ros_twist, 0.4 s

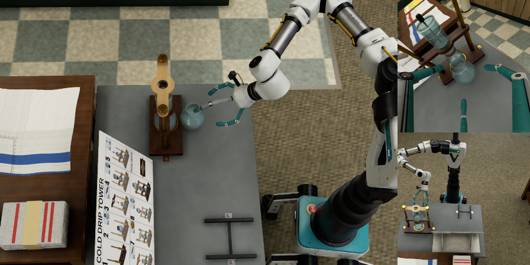R 568 -223 144, 67 -2 -74, -66 -48 -58, 114, tips 0 -63 200, 55 32 200, -55 32 200. Camera 561 590 1614, 2 -44 -90, -99 -10 3

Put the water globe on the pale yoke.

twist: {linear: {x: 0.001, y: 0.002, z: -0.012}, angular: {x: 0.00, y: 0.00, z: 0.00}}
gripper: {position: 0.115}
thumb: {thumb_x: 0.000, thumb_y: 0.000, thumb_z: 0.000}
index: {index_x: 0.000, index_y: 0.000, index_z: 0.000}
middle: {middle_x: 0.000, middle_y: 0.000, middle_z: 0.000}
